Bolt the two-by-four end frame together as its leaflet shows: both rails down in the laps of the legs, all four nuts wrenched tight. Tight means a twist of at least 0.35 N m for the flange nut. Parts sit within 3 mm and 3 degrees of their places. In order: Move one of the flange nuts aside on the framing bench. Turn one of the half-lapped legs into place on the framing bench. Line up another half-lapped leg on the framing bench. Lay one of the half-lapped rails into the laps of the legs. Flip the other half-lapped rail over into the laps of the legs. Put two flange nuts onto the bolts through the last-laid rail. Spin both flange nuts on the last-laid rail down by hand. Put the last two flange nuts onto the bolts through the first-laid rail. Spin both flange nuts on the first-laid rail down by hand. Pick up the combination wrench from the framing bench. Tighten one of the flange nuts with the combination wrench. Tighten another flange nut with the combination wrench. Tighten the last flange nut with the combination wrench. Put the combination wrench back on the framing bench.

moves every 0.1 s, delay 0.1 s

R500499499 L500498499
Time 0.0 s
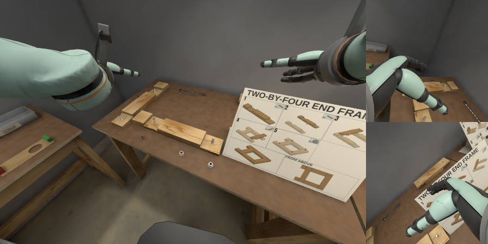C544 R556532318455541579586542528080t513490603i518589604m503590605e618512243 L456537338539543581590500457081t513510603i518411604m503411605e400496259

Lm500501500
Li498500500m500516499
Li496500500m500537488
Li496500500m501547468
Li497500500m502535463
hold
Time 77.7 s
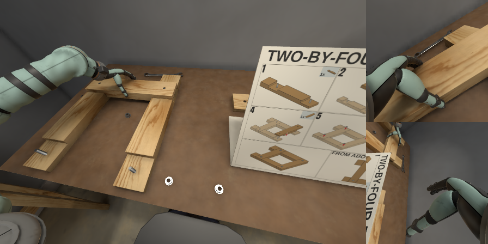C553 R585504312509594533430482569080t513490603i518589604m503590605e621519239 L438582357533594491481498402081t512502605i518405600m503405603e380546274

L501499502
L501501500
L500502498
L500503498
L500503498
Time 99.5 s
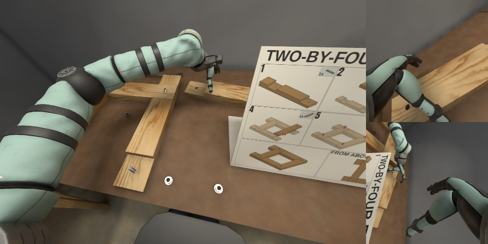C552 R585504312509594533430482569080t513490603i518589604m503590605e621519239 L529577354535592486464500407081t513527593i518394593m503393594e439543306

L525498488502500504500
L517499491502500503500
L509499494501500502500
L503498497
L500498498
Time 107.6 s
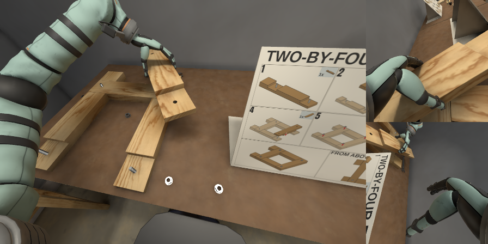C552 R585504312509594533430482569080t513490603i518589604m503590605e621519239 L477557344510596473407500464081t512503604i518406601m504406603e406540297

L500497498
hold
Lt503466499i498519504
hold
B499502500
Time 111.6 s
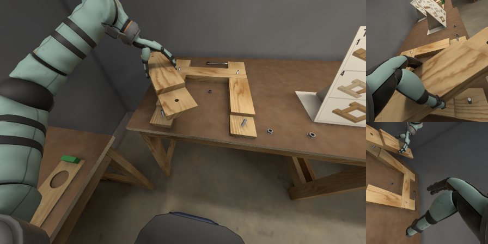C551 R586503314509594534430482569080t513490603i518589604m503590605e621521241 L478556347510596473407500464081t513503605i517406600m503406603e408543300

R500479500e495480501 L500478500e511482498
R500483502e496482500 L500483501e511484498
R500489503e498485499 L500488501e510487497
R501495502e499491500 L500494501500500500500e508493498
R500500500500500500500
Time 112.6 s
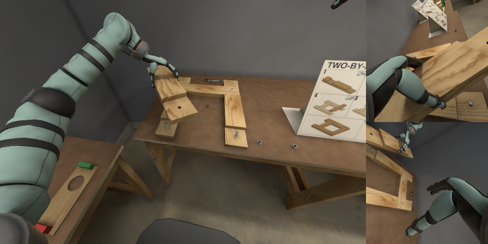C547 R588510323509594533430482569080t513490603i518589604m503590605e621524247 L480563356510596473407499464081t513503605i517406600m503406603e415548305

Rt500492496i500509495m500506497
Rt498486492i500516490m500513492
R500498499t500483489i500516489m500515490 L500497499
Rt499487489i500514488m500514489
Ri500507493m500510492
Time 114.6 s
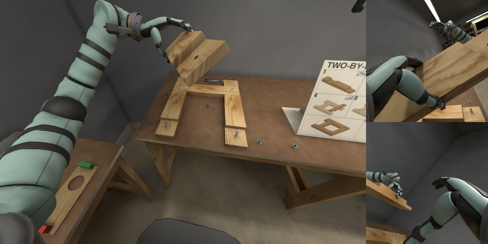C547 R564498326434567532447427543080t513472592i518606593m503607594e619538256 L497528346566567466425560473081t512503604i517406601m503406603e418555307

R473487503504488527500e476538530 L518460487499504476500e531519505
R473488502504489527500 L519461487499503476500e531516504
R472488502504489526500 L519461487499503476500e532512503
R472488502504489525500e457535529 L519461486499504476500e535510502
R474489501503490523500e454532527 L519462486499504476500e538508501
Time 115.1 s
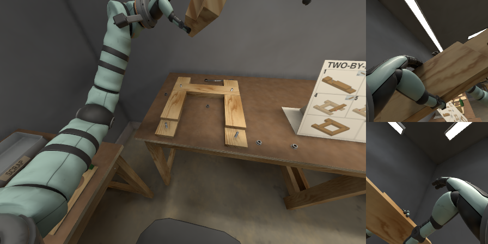C547 R549490328405524518481406529080t513472592i518606593m503606594e607556269 L509506340586532460457587476081t513503604i518406601m503407603e433564309

R478491502503492519500 L519462488499503476500e541506499
R485494501502495513500 L517466489500503479500e539502498
R490496499501496509500 L515472489500503483500
R495496497 L512480491499502488500
L507487494499501492500
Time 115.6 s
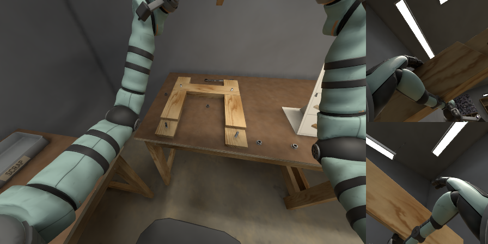C547 R540486329400497507504403524080t513472592i518606593m503606594e590567278 L518488334589497454491597477081t513504604i518406601m503407604e453566308

R498498498 L502492496
Lt500465499i499515504
hold
hold
hold
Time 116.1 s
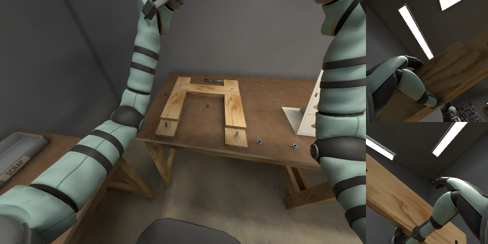C547 R540486329400497507504403524080t513472592i518606593m503606594e589567279 L520486333588493453495597476081t513503604i517406601m503407603e457566308

hold
hold
R499498497 L499497497
hold
hold
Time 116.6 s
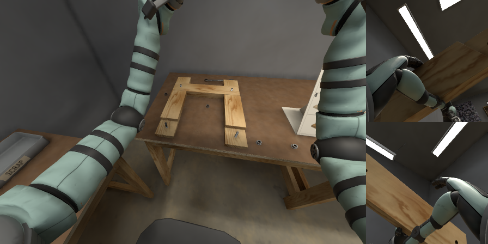C547 R540486329400497507504403524080t513472592i518606593m503606594e589568279 L520486333588493453495597476081t513503604i517406601m503407603e457566308

R495498499
R491498501
R485498502
R480498503500500499500
R479498504
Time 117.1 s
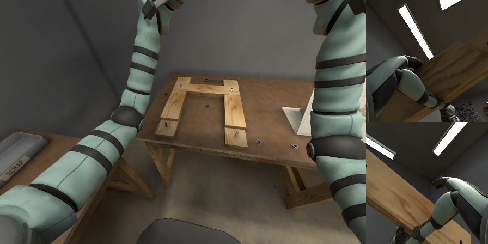C547 R536486330400497506504403524080t513472592i518606593m503606594e587567280 L520486333588493453495597476081t513503604i517406601m503407603e457566308

R479498503
R482498502
R485498501
R489498500
R493498499
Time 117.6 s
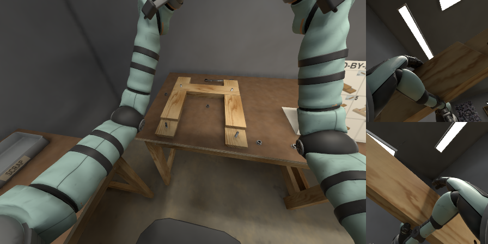C547 R525486333400498506503403524080t513472592i518606593m503606594e581566282 L520486333588493453495597476081t513503604i517406601m503407603e457566308

R496498498
hold
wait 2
Rt500504503i500494504m500496503
hold
Rt500504503i500494504m500496504
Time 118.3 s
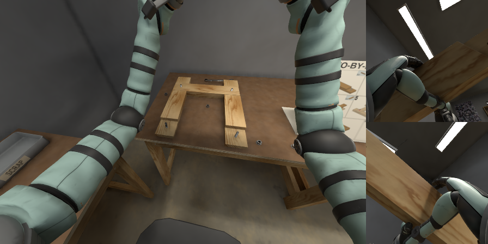C547 R524486333400498506503403524080t512473593i518605594m503606595e580566283 L520486333588493453495597476081t513503604i517406601m503407603e457566308

Ri500495503m500496503
Rt500502501i500496503m500495503
Rt500502502i500496503m500495504 Lt500465499i500514504
Rt500503502i500496503m500495503
Rt500504503i500499500m500495503
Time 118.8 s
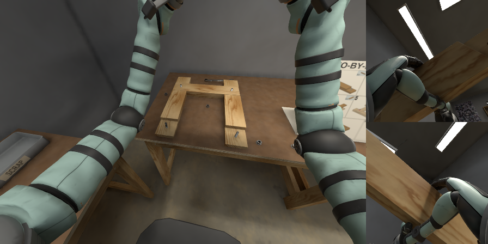C547 R524485333400498506503403524080t513478597i518597600m503599600e580566283 L520486333588493453495597476081t513503604i517406601m503407603e457566308

R499499498t500504502i500500499m500493503
Rt500504502
Rt500503502m500493503
R499499498500499499500t500503501i500502499m500493503
Rt500503502m500492503
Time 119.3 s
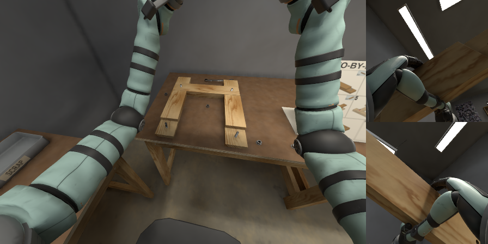C547 R524485333400498507504403524080t512483600i518597599m503597602e580566283 L520486333588493454495597476081t512503604i517406601m503407603e457566308

Rt500503501
Rt500503502m500491503
Rt500505502m500491502
Rt500505502
Rt500505502m500491502
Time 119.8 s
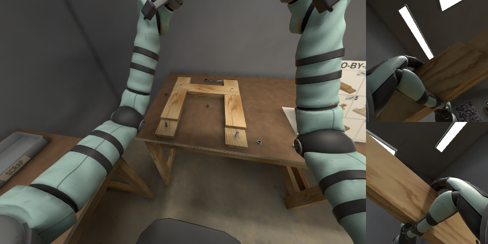C547 R525485333400498506503403524080t512487602i518598598m503596604e580566283 L519486333588493454495597476081t512504604i518406601m504407603e457566308

hold
Rm500498501
Rt501503501
Rt501514503i500493503m500493501
Rt501529503i500484505m500487502
Rt501540500i499477506m500481502
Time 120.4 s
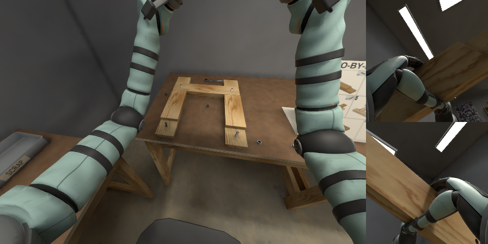C547 R525486333400498506503403524080t513495605i518596600m503595603e580566283 L519485333588492454496597476081t512503604i518406601m504407603e457566308

Rm501480502
hold
Lt502465499i500513504m500518502
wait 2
L501499497t501482501i500507502m500509501
Lt499500500i499500500m500501500
Lt500501500i500499500m500499500
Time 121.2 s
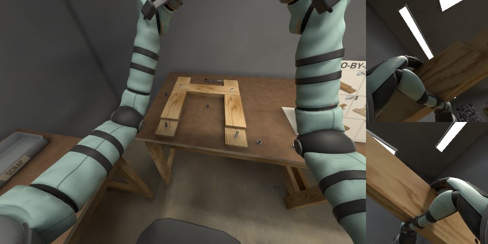C547 R525486333400498506503403524080t513498605i517595600m503595603e580566283 L519486333588492454496597476081t513503604i518405600m504406603e457566308

Lt500501500i500499499m500498499
Lt500500501i500498499m500497499
Lt500501500i500497498m500496498
Lt500509496i500490493m500489493
Lt501519490i500489492m500485490
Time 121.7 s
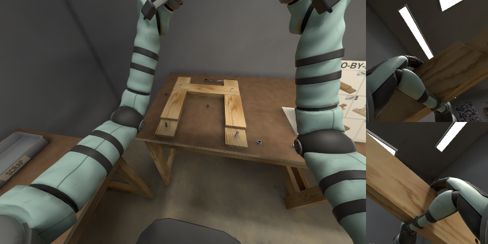C547 R525486333400498506503403524080t513497605i517595600m503595603e580566283 L519486333588492454496597476081t512508604i518402598m504406602e457566308

L500498498t501521487i500491493m499479485
Lt499513492i500495496m499488492
Ri500481504 Lt500506495m500499499
Lm500505505
Li500500501
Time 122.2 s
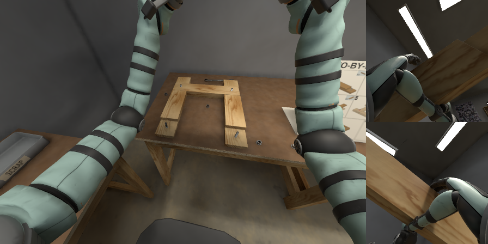C547 R524486333400499506503403525080t512497605i517594600m503594604e580566283 L520486333588493453495597476081t512528593i518391590m503389590e457566308

Li500502502m500503503
Li500503503
Li500503502m500501500
hold
L497498498
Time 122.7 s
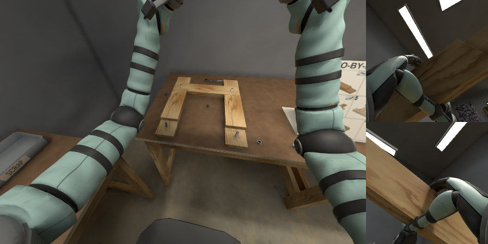C547 R524486333400499506503403525080t512496605i518594600m503594604e580566283 L520486333588493453495597476081t513528592i518393593m504393594e457566308

L493498499
L485499501e500502499
L475499503e496503500
L470499503e488502501
L469500504
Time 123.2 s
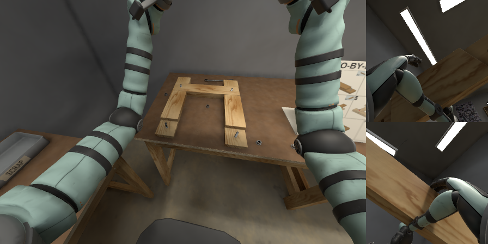C547 R524486333400499506503403525080t512496605i518594600m503594604e580566283 L511486335588493454495597476081t513528592i518394593m504393594e455567308

L473499503e492500501
L482499501e499501500
Ri500483504m500480502 L491498499
hold
hold
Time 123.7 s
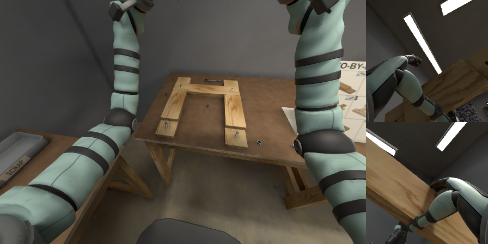C547 R524486333400499506503403525080t512496605i518594600m503594604e580566283 L501486337588493454495597476081t513528592i518394593m504393594e451568308

hold
hold
R500501498499501498500 L498501499501499502500
R500505498498501495500 L496505500501498505500
R501510498497502491500 L493510500500497509500
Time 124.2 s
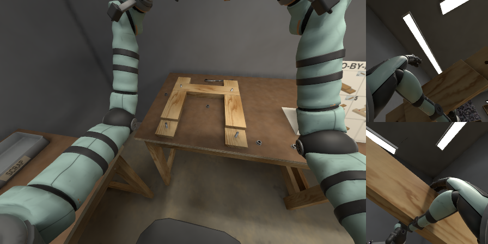C547 R524487333400501507500403526080t512496605i518594600m503594604e581566282 L501487337589495454493597477081t513528592i518394593m504393594e450568308

R501516499495503486500 L489515501500496514500
R501522500493503482500 L486520503501495519500
R502526500492504479500 L484524504501494522500
R503528501491505477500 L483526504501494523500
R503528501491505477500 L483526504502494523500
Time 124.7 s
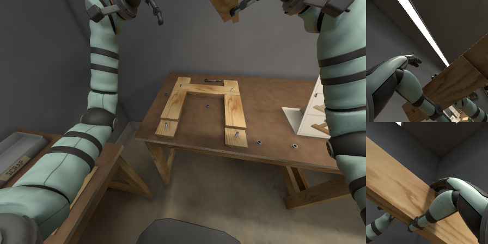C547 R525501334406534511473412538080t512496605i518594600m503593604e594561278 L494500340590525463465590475081t513528592i518394593m504393594e435567309

R502528501491504477500 L484526504502493524500
R502528501491504477500 L484526505501493524500
R502528501492505477500e510474494 L484526505501494524500
R502528502492505477500 L485526504501494524500
R502528502491505477500 L485526504501493524500
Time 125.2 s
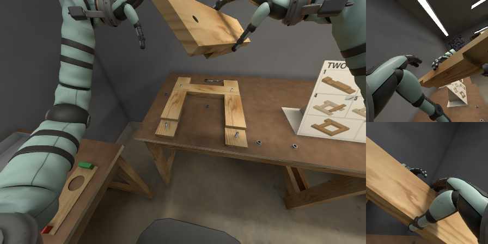C547 R527520336431572508443439556080t512496605i518594600m503594604e603549273 L485517344573563474432567470081t513528592i518394593m504393594e418560306

R502528502491505477500 L486527505502493524500
R501529502492504477500 L486527505502493524500
R501529502492504477500 L486528505501493524500
R500528501492506478500 L486527504501493524500
R499528500493508481500 L486527504502493524500
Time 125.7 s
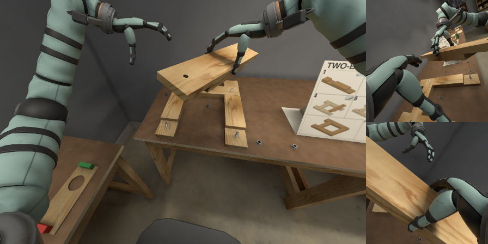C547 R529538338465594499431475568080t512496605i518594600m503594604e601538274 L476533348544588483415535462081t513528592i518394593m504393594e409553303

R497528497494511486500 L484528504503492521500
R495527495496514491500 L482527504505489518500
R493525493498517495500i499484504m501479502 L479527504509486513500
R491524491499520499500 L475527503513484509500e478521484
R490524490500522501500 L471526502516482505500e473527477
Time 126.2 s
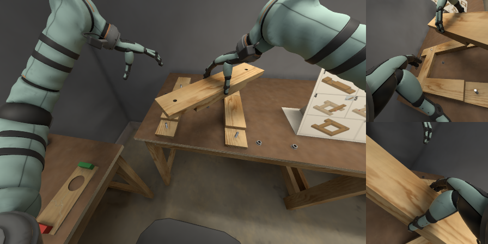C547 R527555337487599493446499584080t512497605i518594600m503594604e599534274 L465550352512599496416508446081t513528592i518394593m504393594e400551298

R490524490501522501500 L471525501518481502500
R489524490501522501500 L474522501517483501500
R490524491500522501500 L479517501514486500500
R491524491500522501500 L486512501510490500500
R491525491501522502500 L492507500506494501500
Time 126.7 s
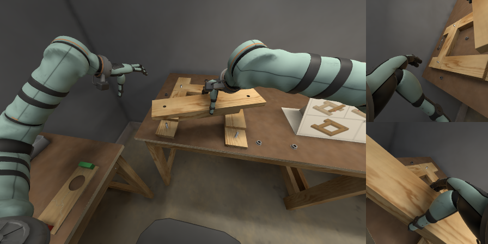C547 R521572333484599500490498600080t513497605i517594600m503594604e598534275 L450564355503595530439526425081t513528592i518394593m504393594e386565284

R492525492501519502500 L497502499503498501500
R493525493500515501500
R495525494500511500500 L501498498500500500500
R498525495500507500500
R500522497
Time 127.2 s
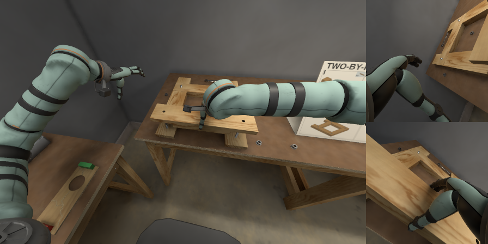C547 R517588330483598506520497598080t513497605i517594600m503594604e591536280 L448566355502594534441529424081t513528592i518394593m504393594e385567281

R500517498
R501511498
R501505498
R501501498
Rm500478502
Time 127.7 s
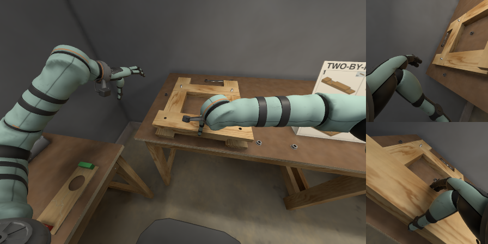C547 R516597329483598506521498598080t513497605i517594600m503594604e590542281 L448566355502594534441529424081t513528592i518394593m504393594e385567281

hold
hold
hold
hold
R502495499 L502498499
hold
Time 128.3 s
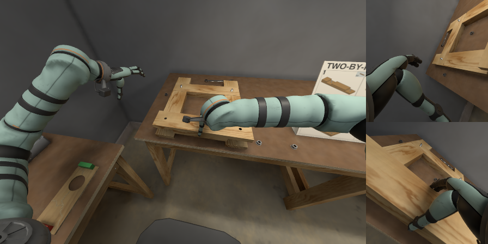C547 R516597329483598506521498598080t513497605i517594600m503594604e590543281 L448566355502594534441529424081t513528592i518394593m504393594e385567281

R501496499t500536499i500484504m501477502
hold
L501497498
hold
R500498499 L501498498
R500499499500500499500
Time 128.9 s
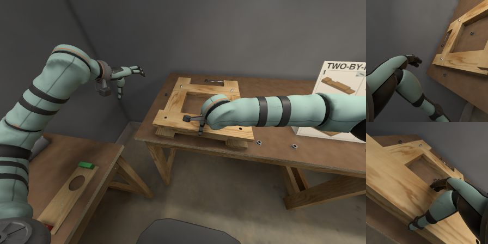C547 R517597330483598506521498598080t513497605i517595600m503594604e590542281 L448566355502594534441529424081t513528592i518394593m504393594e385567282

R500499500499499499500
R500499500
hold
hold
hold
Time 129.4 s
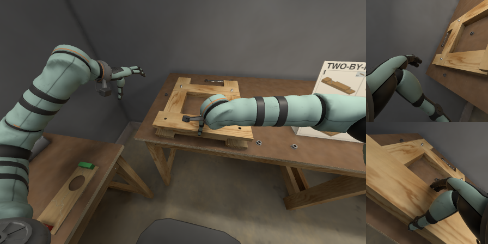C547 R516598330484599504520499598080t513497605i517595600m503594604e589543282 L448566355502594534441529424081t513528592i518394593m504393594e385567281

R500497498500500499500
R500498498
R501499498
R501501498
R501502498
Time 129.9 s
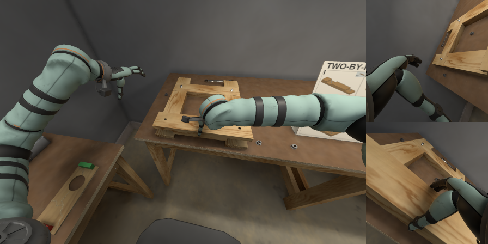C547 R516598330485599504520499598080t513497605i517595600m503594604e589543282 L448566355502594534441529424081t513528592i518394593m504393594e385567281

R500500497
R500498497
R502498498
R503498499
R503498501t499536499i501484504m501476502
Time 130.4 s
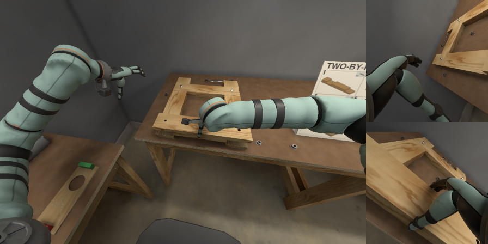C547 R516600330485599504520499598080t513497605i517595600m503594604e589544282 L448566355502594534441529424081t513528592i518394593m504393594e385567281

R501498501
R499498500
R498498499
R498498498
R499498497
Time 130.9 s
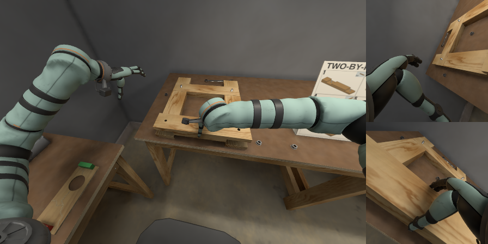C547 R516600330485599504521499598080t512497605i518595600m503594604e588545282 L448566355502594534441529424081t513528592i518394593m504393594e385567282

R501498496
R501499496
R501501497
R501502497
R502501498
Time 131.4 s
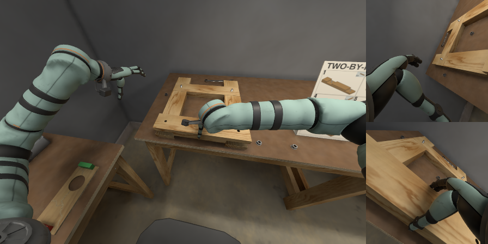C547 R516602330485599505521499598080t512498605i518595600m503594604e588545282 L448566355502594534441529424081t513528592i518394593m504393594e385567281

R503500499
R501499500
R498498500
R497498498
R498498496
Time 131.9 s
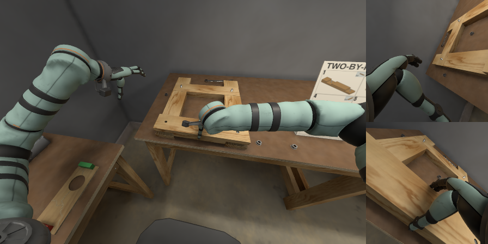C547 R516603330485599504521499598080t512497605i518595600m503594604e588546282 L448566355502594534441529424081t513528592i518394593m504393594e385567282

R500498495t501535499i500484504
R502498494
R503498495
R504499497m500473501
R503498499
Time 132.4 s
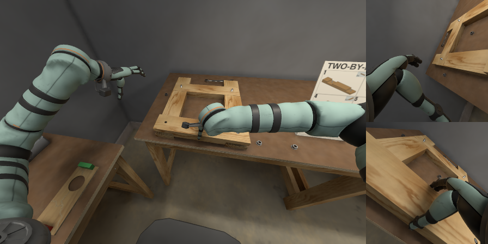C547 R516604329485599505521499598080t512499606i518596600m504595604e589546282 L448566355502594534441529424081t513528592i518394593m504393594e385567281

R502498501
R501500501
R500502499t500535499m500475502
R500502498
R500502498
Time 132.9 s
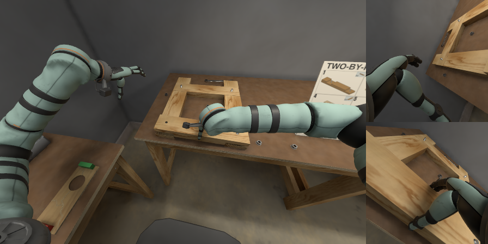C547 R517605330485599504520499598080t513498605i518595600m503594604e589548282 L448566355502594534441529424081t513528592i518394593m504393594e385567282

R500502498
R500502498
R501502499
R501500499
hold
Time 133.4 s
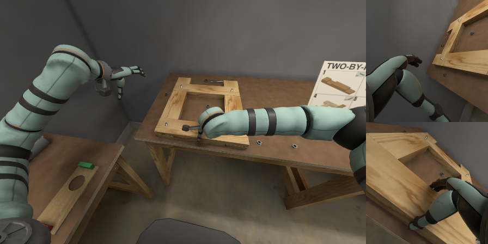C547 R516608330485599504520499598080t513498605i518595600m503594604e588550282 L448566355502594534441529424081t513528592i518394593m504393594e385567282

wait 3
R501498499
hold
hold
Rt500524501i500489503m500482502
Rt500507501i500497501m500495501
Rt500499500i500501500m500501500
Rt500499500i500502499m500501499
Rt500499500i500502499m500502499
Ri500502498m500502498
Rt500495498i500507495m500505496
Rt500484492i500511492m500509492
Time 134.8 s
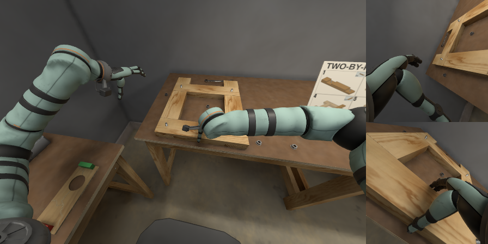C547 R516608330485599504520499598080t513494605i518598598m503597603e588550282 L448566356502594534441529425081t513528592i518394593m504393594e385567282

Rt501478488
Rt499484491i500506496
Rt499493495i500503498
Rt500499498m501500500
Ri500499501
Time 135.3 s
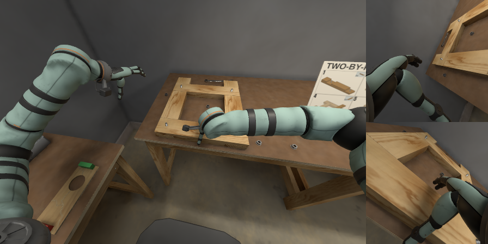C547 R516608330485599504520499598080t512474594i518610590m503606595e588550282 L448566356502594534441529425081t513528592i518394593m504393594e385567282

Ri500497502
Ri500496503
Ri500496503
Ri500498502
hold
hold
R501499499
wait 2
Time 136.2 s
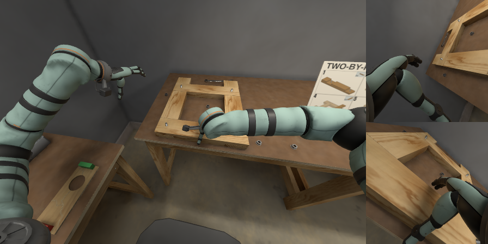C547 R516608330485599504520499598080t513474593i518605594m504606595e588550282 L448566356502594534441529424081t513528592i518394593m504393594e385567282

hold
R500495498
R500491498
R501484499501500499500
R501477499502500499500
R500473498505500500500
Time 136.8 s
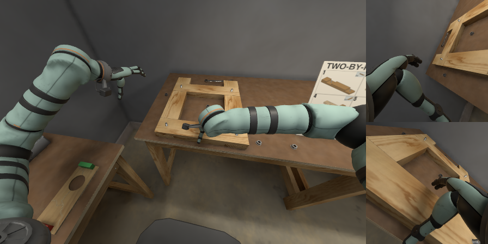C547 R516606330485599505520498598080t513474593i518605594m504606595e588548282 L448566356502594534441529425081t513528592i518394593m504393594e385567282

R500471497507500500500
R501474497508501499500
R501480498509501499500
R500487498507500499500
R500492498504500500500
